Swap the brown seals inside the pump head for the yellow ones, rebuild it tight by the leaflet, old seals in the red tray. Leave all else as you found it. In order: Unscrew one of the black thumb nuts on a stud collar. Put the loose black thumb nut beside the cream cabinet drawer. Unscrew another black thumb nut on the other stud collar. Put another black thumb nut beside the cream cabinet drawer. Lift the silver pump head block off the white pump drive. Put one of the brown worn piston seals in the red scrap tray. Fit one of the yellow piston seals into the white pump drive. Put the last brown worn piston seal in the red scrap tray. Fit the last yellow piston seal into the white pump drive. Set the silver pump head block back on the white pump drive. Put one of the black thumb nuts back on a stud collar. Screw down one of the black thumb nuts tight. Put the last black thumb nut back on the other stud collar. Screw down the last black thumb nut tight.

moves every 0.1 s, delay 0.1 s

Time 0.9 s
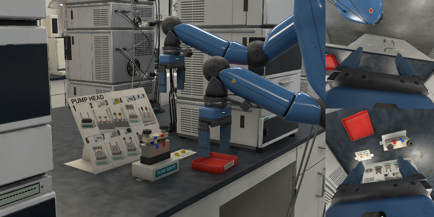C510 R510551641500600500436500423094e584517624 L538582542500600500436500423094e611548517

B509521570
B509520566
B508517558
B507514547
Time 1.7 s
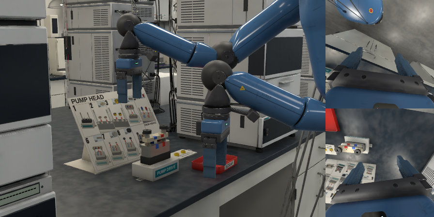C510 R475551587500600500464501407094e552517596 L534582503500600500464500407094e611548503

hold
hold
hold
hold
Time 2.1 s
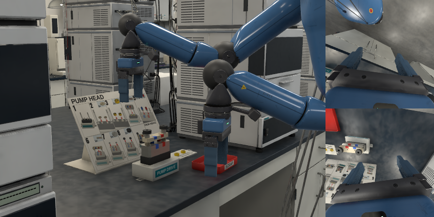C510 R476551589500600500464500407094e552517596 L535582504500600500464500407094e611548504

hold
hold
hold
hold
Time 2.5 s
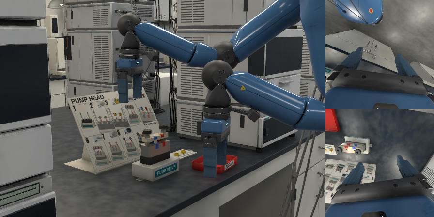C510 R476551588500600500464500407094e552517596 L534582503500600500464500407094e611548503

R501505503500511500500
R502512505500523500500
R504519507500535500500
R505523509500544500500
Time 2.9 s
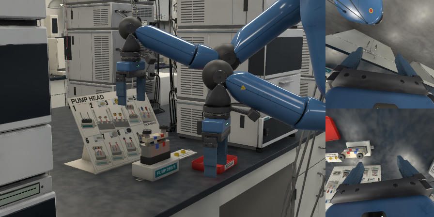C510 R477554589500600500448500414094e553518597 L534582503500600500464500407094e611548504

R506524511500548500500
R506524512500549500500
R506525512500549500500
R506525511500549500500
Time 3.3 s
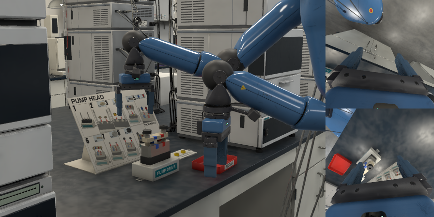C510 R479565595500600500403500478094e556523599 L534582504500600500464500407094e611548504

R506522512500549500500
R507518515500549500460
R509513518501549501460
R511509520501549500460
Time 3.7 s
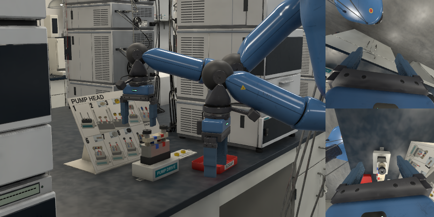C510 R482575601500600500413500550094e560527602 L534582503500600500464500407094e611548504

R511504522500548500463
R511503522500546500500
R509508519500537500500
R507515514500527500500
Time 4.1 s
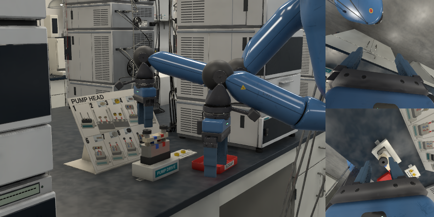C510 R487577610500600500467500594050e565531606 L534582504500600500464500407094e611548504

R504518507500515500500
R501518502500505500460
R500511500501501500460
R500503500501500500464
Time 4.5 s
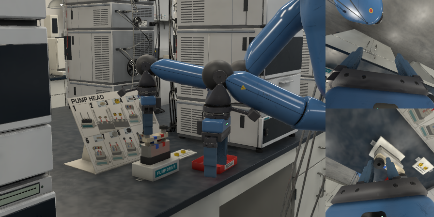C510 R488585613500600499486501599030e567533608 L534582503500600500464500407094e611548504

hold
hold
hold
R500501501500476500500
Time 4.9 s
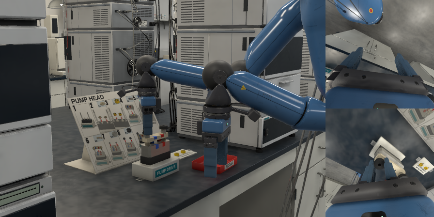C510 R488585612500600500486500599028e567533608 L534582503500600500464500407094e611548504

R500501502500453500500
R500501502500445500500
R500501502500445500500
R500501502500445500500
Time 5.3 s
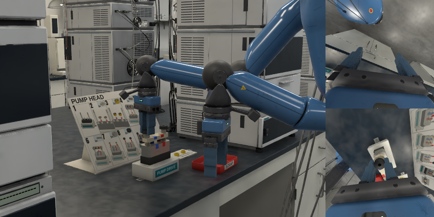C510 R488585613500600500428500570028e567533608 L534582503500600500464500407094e611548504

R499501502500444500500
R499501502500444500500
R499501502500444500500
R499501501500445500500
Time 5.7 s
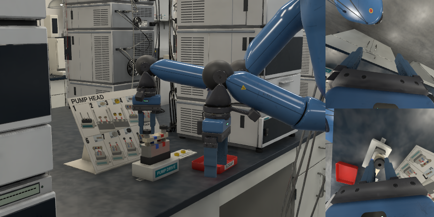C510 R488585613500600500400500504028e567532608 L534582503500600500464500407094e611548504

R499501501500445500500
R499501501500444500500
R499501501500444500500
R499501500500444500500
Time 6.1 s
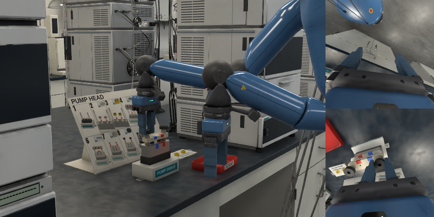C510 R487585613500600500430500429028e567532608 L534582503500600500464500407094e611548504

R499501500500445500500
R499501500500445500500
R499501500500444500500
R500501500500444500500
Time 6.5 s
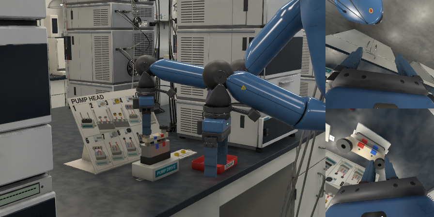C510 R487585612500600500516500401028e567532607 L534582503500600500464500407094e611548504

R500501500500444500500
R500501500500444500500
R500501500500444500500
R501501500500444500500
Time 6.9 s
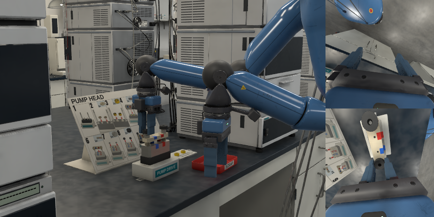C510 R487584612500600500584500446028e567532607 L534582503500600500464500407094e611548504

R501501500500444500500
R501501500500445500500
R501501500500445500500
R501501501500445500500
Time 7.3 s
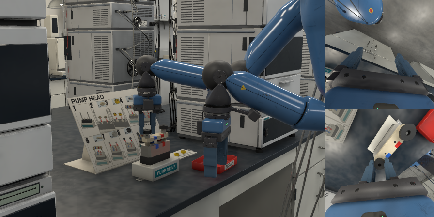C510 R488584612500600500599500516028e567533607 L534582503500600500464500407094e611548504

R501501501500445500500
R501501501500445500500
R501501501500448500500
R501501501500468500500
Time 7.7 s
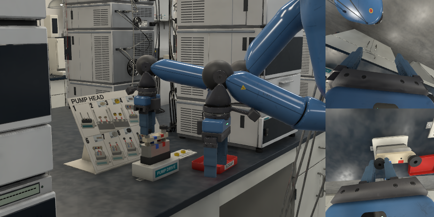C510 R488584612500600500554500584028e567533607 L534582503500600500464500407094e611548504

R501501501500488500500
hold
hold
R500500500
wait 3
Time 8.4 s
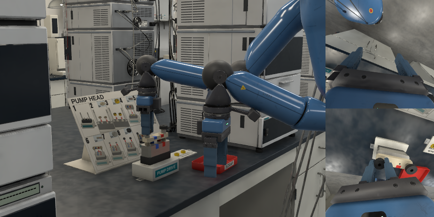C510 R488584612500600500528500596028e568533608 L534582503500600500464500407094e611548504

R501500500500500500510
R501501500500504500508
R500501500501525500500
R500501500501547500500
R499499499500557500500
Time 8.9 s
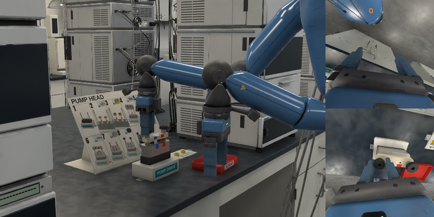C510 R488585612500600500543500590038e568533607 L534582503500600500464500407094e611548504

R499499499500559500500
R499500500500559500500
R499500500500558500500
R499499500500558500500
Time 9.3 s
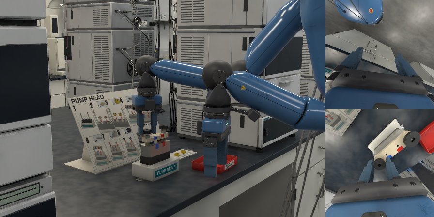C510 R488585612500600500597500524036e567533607 L534582503500600500464500407094e611548504

R499500500500559500500
R500500501500559500500
R500500501500559500500
R500500501500559500500
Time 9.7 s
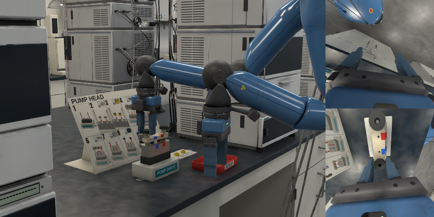C510 R487585612500600500580500439036e567532607 L534582503500600500464500407094e611548504

R500500500500558500500
R500499500500558500500
R500499501500559500500
R500500501500559500500
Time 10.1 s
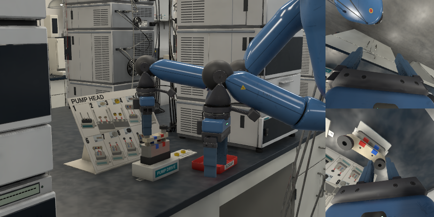C510 R487585612500600500503500400036e567532608 L534582503500600500464500407094e611548504

R501500500500559500500
R501500500500559500500
R501500500500558500500
R501500500500559500500
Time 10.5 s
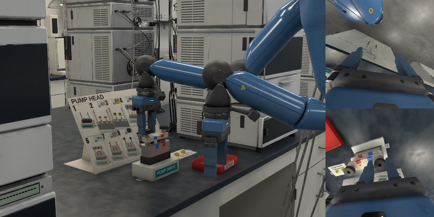C510 R488585613500600500423500436036e567532608 L534582503500600500464500407094e611548504

R500499500500559500500
R500499499500558500500
R500500499500554500464
R500500500500534500500
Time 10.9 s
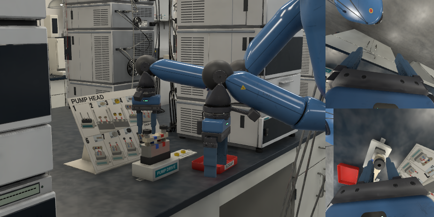C510 R488585613500600500402500519036e567532608 L534582503500600500464500407094e611548504

R500500500500508500500
R500500500500477500500
R501500500500453500500
R500499501500443501500
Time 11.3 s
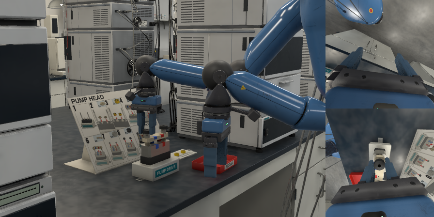C510 R488585612500600500409501541031e567532608 L534582503500600500464500407094e611548504

R500499501500441501500
R500499501500442501500
R500499501500442501500
R499499501500441501500
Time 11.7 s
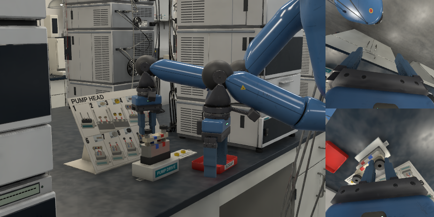C510 R488585612501600500409500458028e567532608 L534582503500600500464500407094e611548504

R499499501500441501500
R499499501500441501500
R499499501500441501500
R499499501500441500500
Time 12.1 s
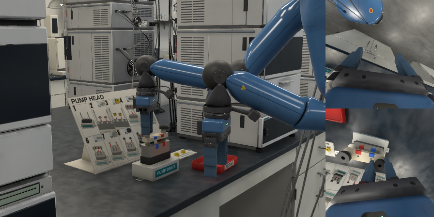C510 R488585612501600500487500401028e567532607 L534582503500600500464500407094e611548504

R499499501500442500500
R500499501499441500500
R500499501499441500500
R500499500500442500500
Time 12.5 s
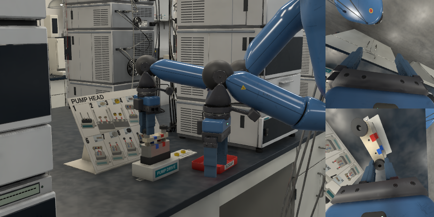C510 R488585612500600500569500428028e567532607 L534582503500600500464500407094e611548504

R500499500500442500500
R500499500500441500500
R500499500500441500500
R500499500500441500500
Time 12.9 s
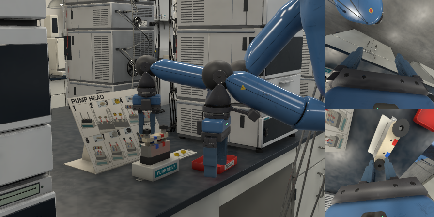C510 R488585612500600500600500508028e567533607 L534582504500600500464500407094e611548504

R500499501500441500500
R500499501500441500500
R500499501500445500500
R500499500500466500500
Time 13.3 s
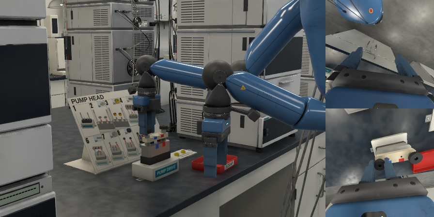C510 R488584612500600500555500583028e567533608 L534582503500600500464500407094e611548504

hold
hold
hold
R500499501500500500510
R500499501500504500508
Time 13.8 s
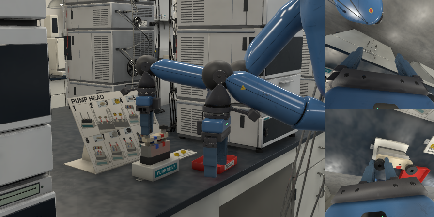C510 R488584612500600500528500596028e567533608 L534582503500600500464500407094e611548504

R500499501500525500500
R500499501500547500500
R500499500500557500500
R501500500500558499500
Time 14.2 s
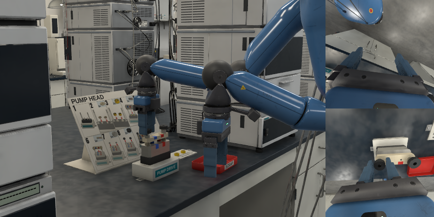C510 R488584613500600500561500579036e567533608 L534582503500600500464500407094e611548504

R500500499500559499500
R500500499500559500500
R501500500500559500500
R501500500500559500500
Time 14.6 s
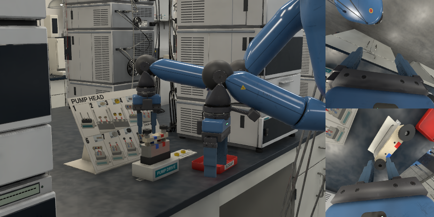C510 R487584613500600500599500513036e567532608 L534582504500600500464500407094e611548504

R500500500500558500500
R500500500500558500500
R500500500500559500500
R500500500500559500500
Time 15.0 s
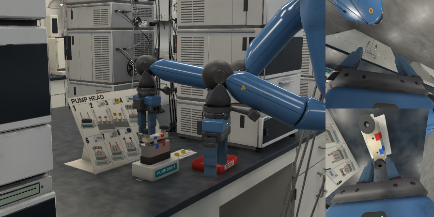C510 R488584613500600500564500423036e567532608 L534582504500600500464500407094e611548504

R500500500500558500500
R500499500500558500500
R500499500500559500500
R500500500500559500500
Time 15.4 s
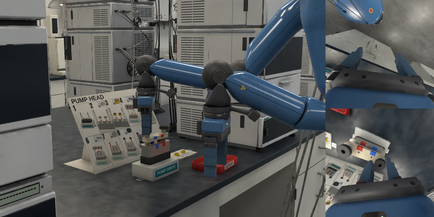C510 R488584613500600500480500402036e567532608 L534582503500600500464500407094e611548504

R501500500500559500500
R501500500500558500500
R500500500500559500500
R500500500500559500500
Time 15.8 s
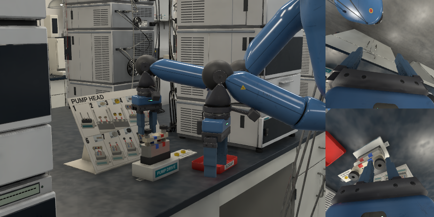C510 R488584613500600500417500445036e567532608 L534582503500600500464500407094e611548504

R500499500500559501500
R500499500500554501464
R500500500500534500500
R500500500500508500500
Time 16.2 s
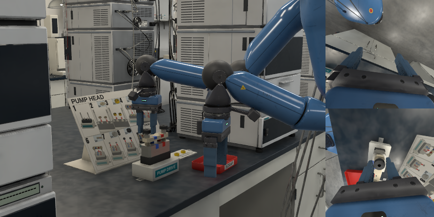C510 R488584613500600500408500539036e567532608 L534582503500600500464500407094e611548504

R499500500500477500500
R499500500500453500500
R500500500500443500500
R500500500500441500500
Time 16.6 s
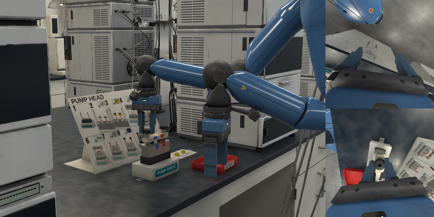C510 R488584613500600500401500514029e567532608 L534582503500600500464500407094e611548504

R500500500500441500500
R500500500500441500500
R500500500500441500500
R500500500500441500500
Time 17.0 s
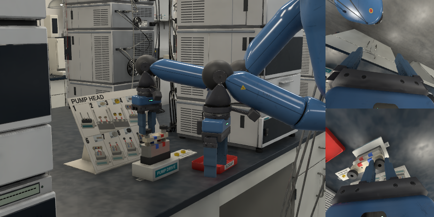C510 R488584612500600500420500440029e567532607 L534582503500600500464500407094e611548504

R500500500500441500500
R500500500500441500500
R500500500500442500500
R500500501500441500500
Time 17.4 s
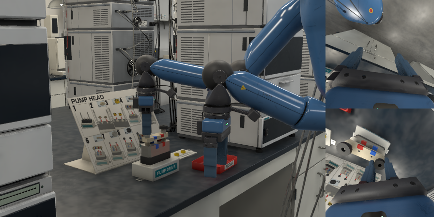C510 R488584612500600500509500400029e567532607 L534582503500600500464500407094e611548504

R500500501500441500500
R500500501500441500500
R500500501500442500500
R500500501500441500500
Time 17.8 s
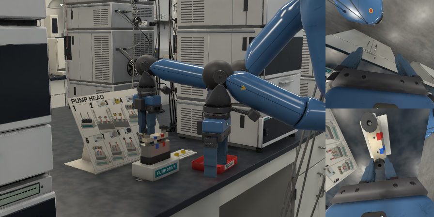C510 R488584612500600500577500436029e567532608 L534582503500600500464500407094e611548504

R500499501500441500500
R500499501500442500500
R500499501500442500500
R500499501500441500500
